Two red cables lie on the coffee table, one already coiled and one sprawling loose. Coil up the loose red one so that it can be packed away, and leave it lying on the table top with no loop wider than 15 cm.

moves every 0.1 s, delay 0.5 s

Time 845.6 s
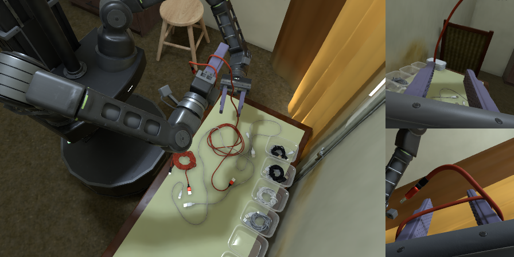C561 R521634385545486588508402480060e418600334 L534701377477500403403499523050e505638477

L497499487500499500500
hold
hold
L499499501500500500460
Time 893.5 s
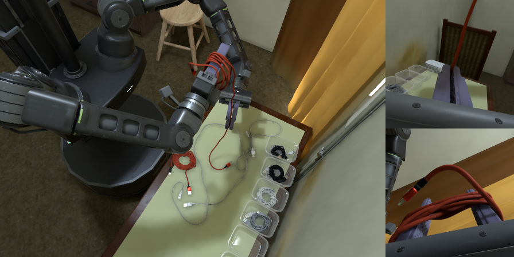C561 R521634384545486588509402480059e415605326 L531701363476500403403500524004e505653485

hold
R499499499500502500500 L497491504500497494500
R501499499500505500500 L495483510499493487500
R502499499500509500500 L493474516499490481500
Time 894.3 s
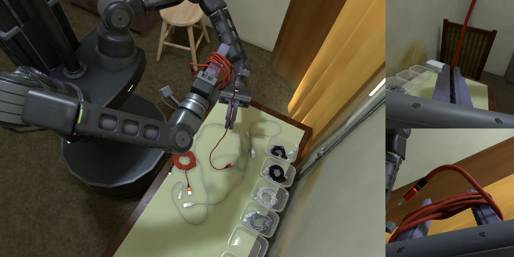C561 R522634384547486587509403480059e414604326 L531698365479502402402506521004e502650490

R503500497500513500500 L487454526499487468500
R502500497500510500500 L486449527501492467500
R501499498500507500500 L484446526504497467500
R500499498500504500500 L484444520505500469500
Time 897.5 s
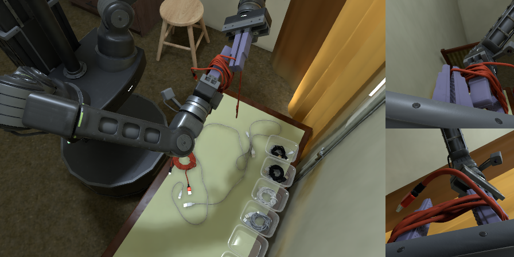C561 R523633381546485587513404477059e415606325 L526622360473514405419551530004e484606484

hold
hold
hold
hold
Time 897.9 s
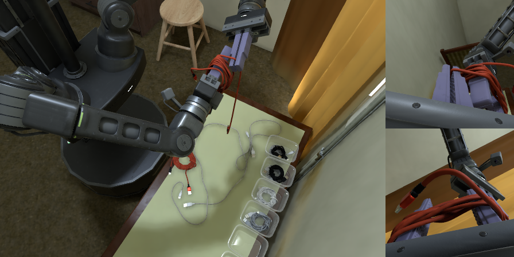C561 R523633381546485587513404477060e416606325 L526622360473514405419550531004e484606484

hold
hold
hold
hold
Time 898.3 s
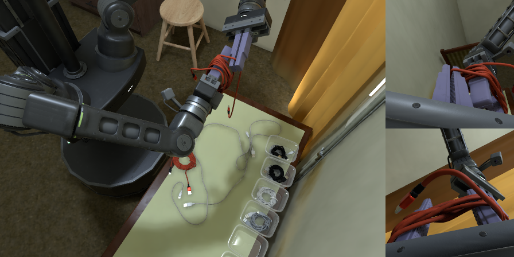C561 R523633381546485587513404477060e416606325 L526622360473514405419550531004e484606484

hold
hold
hold
hold
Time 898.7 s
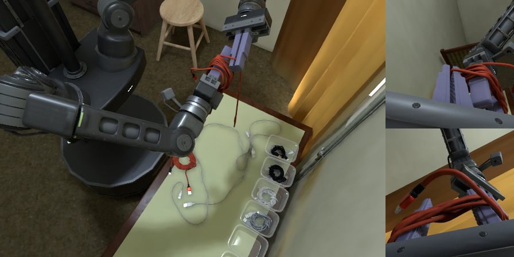C561 R523633381546485587513404477060e416606325 L526622360473514405419550531004e484606484

hold
hold
hold
hold
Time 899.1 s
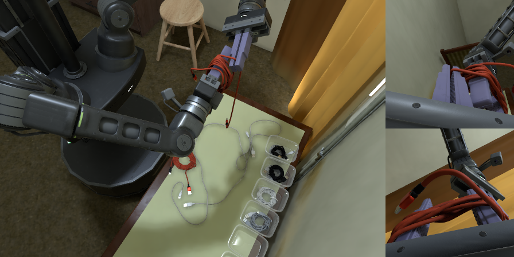C561 R523633381546485587513404477060e416606325 L526622360473514405419550531004e484606484

hold
hold
hold
hold
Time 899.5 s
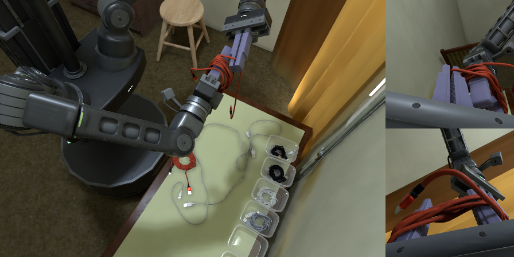C561 R523633381546485587513404477060e416606325 L526622360473514405419550531004e484606484

hold
hold
hold
hold
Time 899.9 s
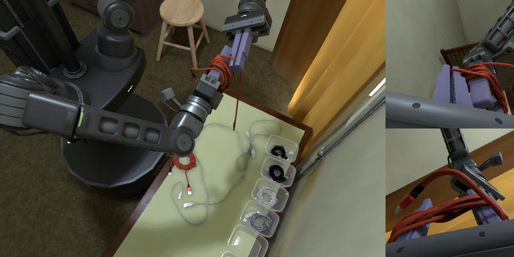C561 R523633381546485587513404477060e416606325 L526622360473514405419550531004e484606484

hold
hold
hold
hold
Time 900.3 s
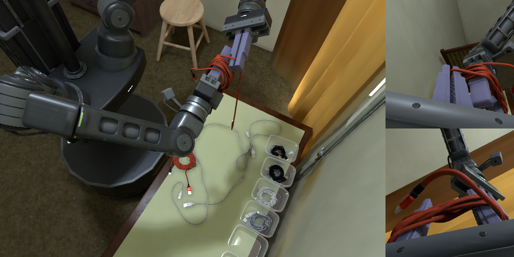C561 R523633381546485587513404477060e416606325 L526622360473514405419550531004e484606484

hold
hold
hold
hold
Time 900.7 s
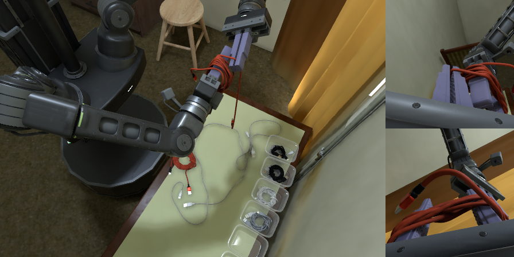C561 R523633381546485587513404477060e416606325 L526622360473514405419550531004e484606484

L499498500500500500500
hold
hold
hold
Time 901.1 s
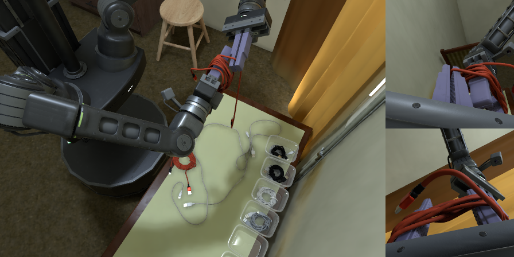C561 R523633381546485587513404477060e416606325 L526622360473514405419550531004e484606484

hold
L499498500500500500500
hold
hold
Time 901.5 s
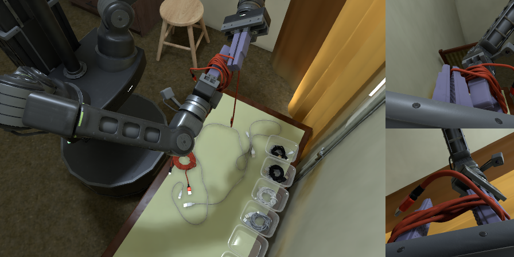C561 R522633382546485588512403478059e415606325 L525622360471515405420551532004e484606484

L502499499
L499498500500500500500
hold
hold
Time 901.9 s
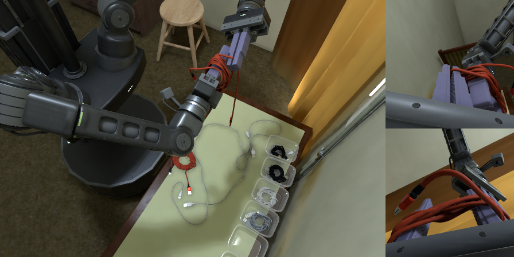C561 R522634382545485588511403478059e415606325 L524622361470515406421551533004e484605484

hold
hold
L501500499500499500516
hold
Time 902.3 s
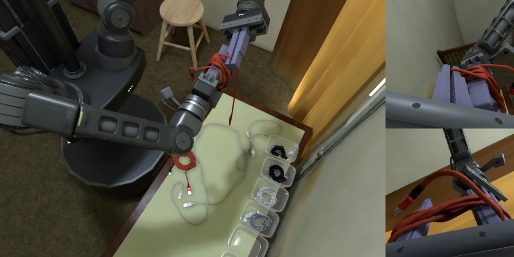C561 R522634383545485588511403478059e415606325 L524622361469515406421552534004e483605484

L501500499500499501500
hold
hold
hold
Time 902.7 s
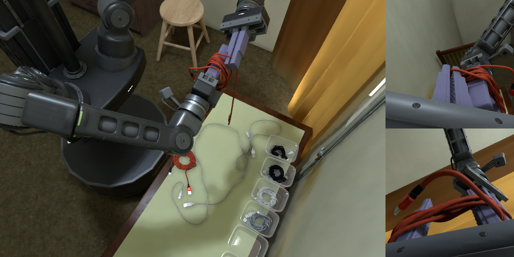C561 R522634383545485588510403479059e415606325 L524622361469515406421552534004e484605484

hold
hold
hold
hold
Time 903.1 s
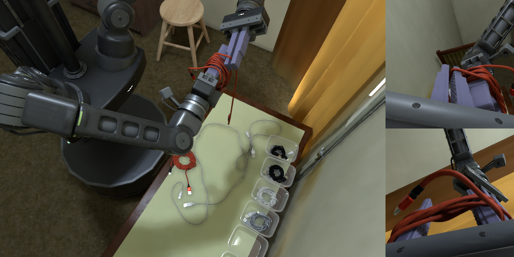C561 R521634383545486588510403479059e415605325 L524622361470515406421551533016e484605484

hold
hold
L499500501
hold
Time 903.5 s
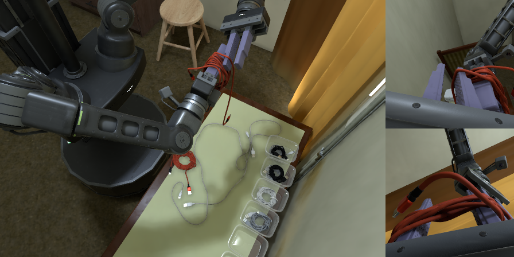C561 R521634384545486588510403479059e415605325 L524622361470515406421551533020e484606484

hold
hold
hold
hold
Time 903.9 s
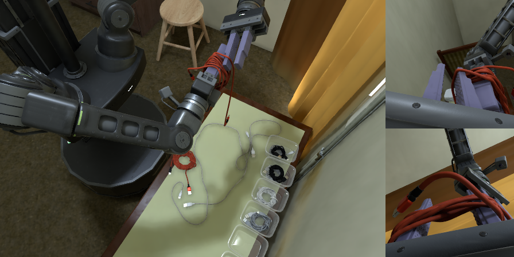C561 R521634384545486588509403479059e415605325 L524622361470515406421551533020e484606484

hold
hold
hold
hold
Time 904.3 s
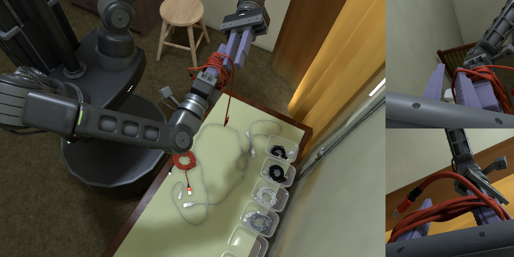C561 R521634384545486588509403479059e415605325 L524622361470515406421551533020e484606484

hold
L511501496500498503500
L522503492500496508500
L524504492500494513500
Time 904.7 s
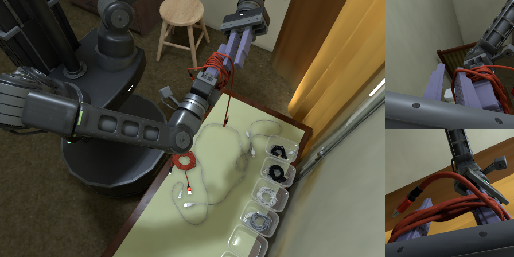C561 R521634384545486588509403479059e415605325 L524622361470515406421551533020e484606484

L522506494500492517500
L519510494500493520500
L507515494500497522500
L504518495500498522500
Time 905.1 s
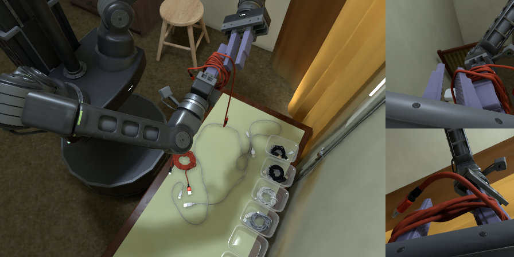C561 R522634383546486588510403479059e415606325 L527623360470514406419548533022e487608482

L503521496499498520500
L501532498499499513500
L499543500500499506500
L498550500
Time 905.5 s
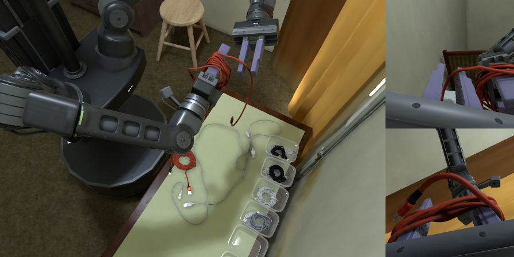C561 R521634384545486588510403479059e415605325 L534627357474507404407524527020e491613481

L497552500e514530503
L495551499e513532503
L493552499500500500531
L492552499
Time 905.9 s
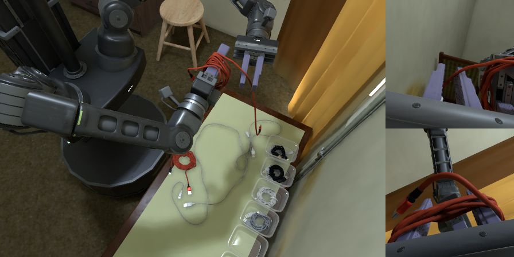C561 R521634384545486588510403479059e415605325 L536640356475500403403501525020e496621482

L493551498
L494548498
L494542498
L495532499501500499500
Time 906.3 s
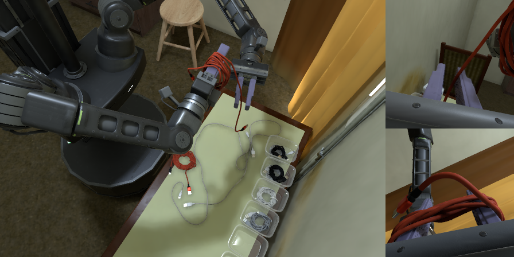C561 R521634384545486588509403479059e415605325 L534663356476500403403500524020e502634483

L496523499
L497512500
L499503500
hold
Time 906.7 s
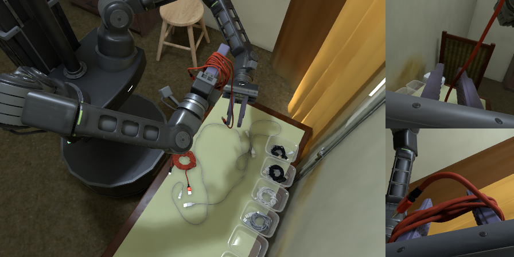C561 R521634384545486588509403480059e415605325 L532685355476499403403500524032e505647482

hold
hold
hold
hold
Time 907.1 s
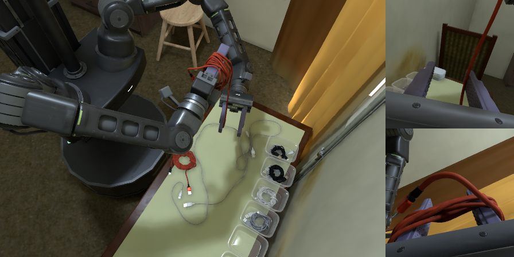C561 R521634384545486588509403480059e415605325 L531694355476500403403500524051e506651481

L500498500
hold
hold
hold
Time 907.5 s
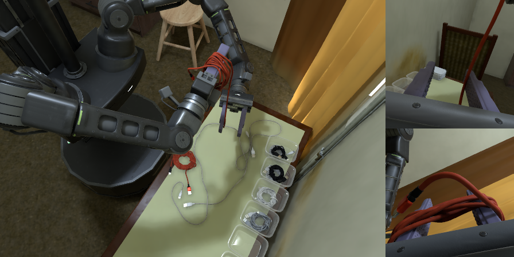C561 R521634384545486588509403479059e415605325 L531694355476500403403500524051e506651481

hold
L491507508
L485514515500500500460
L489510511500500500460
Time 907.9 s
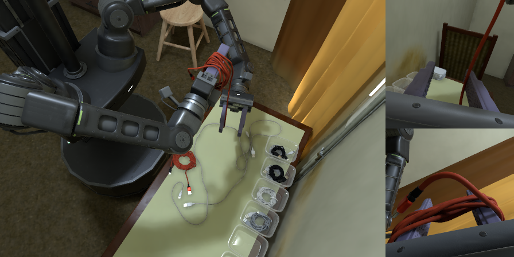C561 R521634384545486588509403479059e415605325 L531694355476500403403500524051e506651481

L495503503500500500460
hold
hold
L500499500500500500460
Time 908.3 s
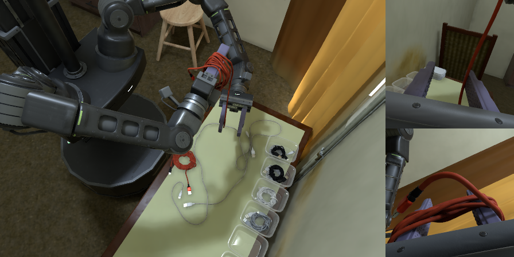C561 R521634384545486588509403479059e415605325 L529696357476500403403500524051e505652484

hold
hold
hold
hold
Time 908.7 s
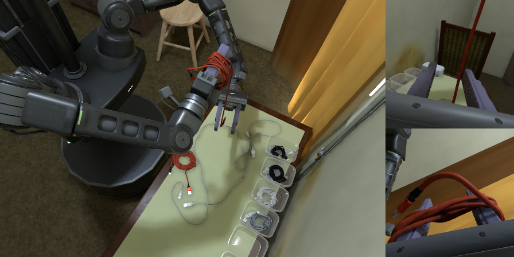C561 R521634384545486588509403479059e415605325 L527698359476500403403500524037e505652485

hold
hold
hold
hold
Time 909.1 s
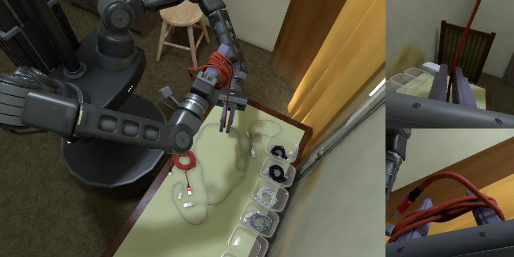C561 R521634384545486588509403479059e415605325 L527698359476500403403500524009e505652485

hold
R500499500500503500490 L498493506500497494500
R501499499500506500490 L497485513500494487500
R501498499499509500490 L496476521499490480500e479486538
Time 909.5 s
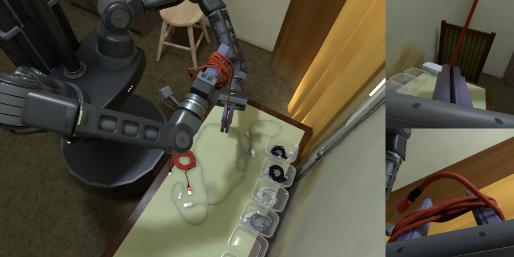C561 R521634384545486588509403479059e415605325 L527698359476500403403500524004e505652485

R503499498499512500500 L495470526499487475500e470488547
R504499498500514500500 L494466530499486471500e462492551
R505499497500516500500 L494463532499485469500e456504551
R504499496500515500500 L493460533499485468500
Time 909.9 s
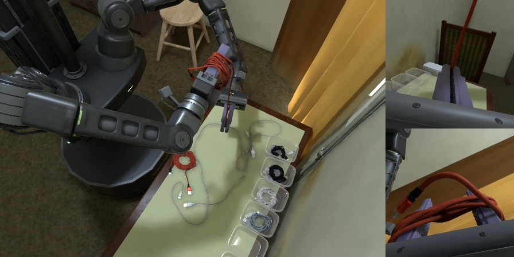C561 R522634384549486586509403479059e413604325 L527695361481502402402509519004e502649490

R503500497500514500500 L492457533500487468500
R502500497499511500500 L489452530501492467500
R501500498499507500500 L485447527503497467500
R500499499 L485444520504501470500
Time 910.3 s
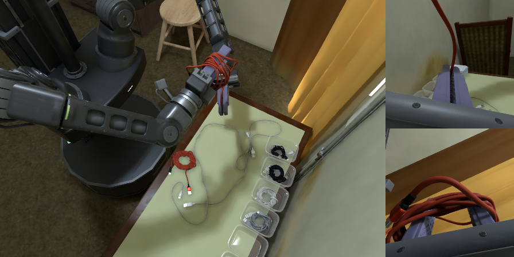C561 R524634383563486576505403478049e407599327 L525683372501505400410545501004e486646512

L487442512504503473500
L492439503503504478500
L497438495502504482500
L502440488501505486500
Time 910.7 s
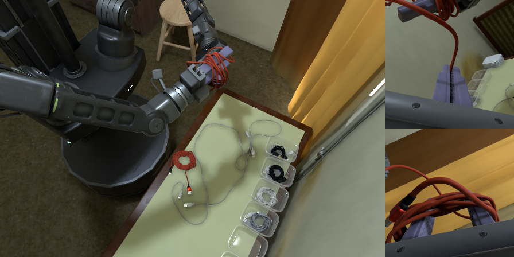C561 R525634381576487564501402479049e403596329 L521663386519501402444582490004e465644526

L506445483500507489500
L512456475500507494500
L516469468501507499500
L514483463503505504500
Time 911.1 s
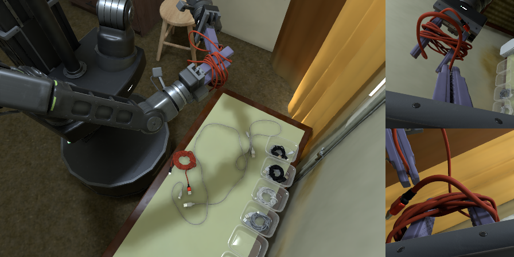C561 R525634381577486562500402478049e403596329 L517638391516502401478598498004e456627525

L509494462505503508500
R497498501500497500500 L501501464506501514500
R496498502500492500500 L496505467507499521500
R495499503500487500500 L497508476507501527500
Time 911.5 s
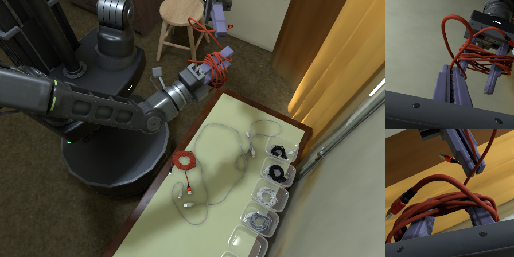C561 R525634381577487562500402478049e403596329 L521617382506502400491600502004e465615513

R494500504500483499500 L502509486506504530500
R493500504500481500500 L507508495504506533500
R493499504500482500500 L509508498504507534500
R494499503500485500500 L508508500504507530500
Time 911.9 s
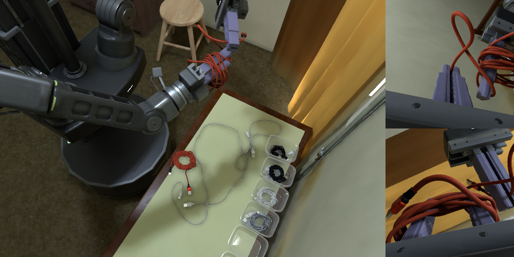C561 R525634382575487565501402478049e404597329 L524616366500511401475596510004e471604498

R495500502500490500500 L506507500503505525500
R496499501500495500500 L503504500502502515500
hold
L498499500500500500500
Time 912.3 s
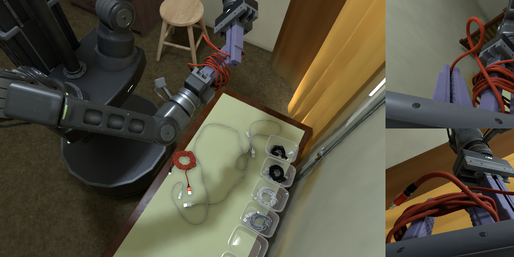C561 R523634383556486582507402479049e411603325 L526619360487516402435573521004e479602487

L499499500
hold
hold
hold
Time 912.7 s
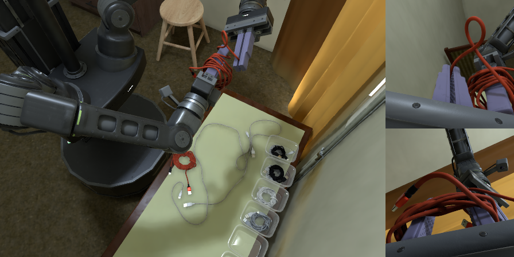C561 R522634384545487588509402480049e415605325 L529622360476514404418549528004e484606484

L502497511499500502500
L505495522499500505500
L507494532499499508500
L508493538498499510500
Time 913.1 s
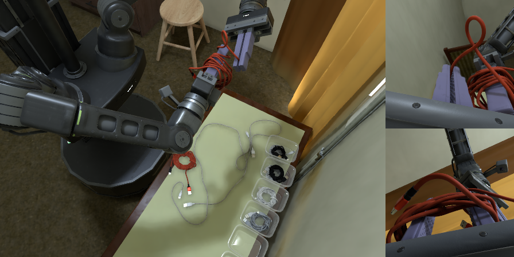C561 R522634384546486588509402480049e415605325 L529622360476514404418549528004e484606484

L508496540498500511500
L508502540499500512500
L506509539499500513500e497508515
L504515537499500514500e499512517
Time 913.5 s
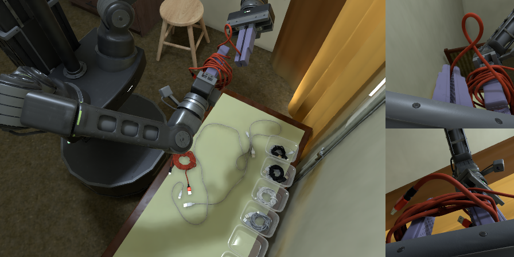C561 R522634384545486588509402480049e415605325 L530621366476512404415545527004e482605487

L504520535499500514500e501517519
L504524531500500513500e504523522
L504529523501500510500e507527520
L505535515501500507500
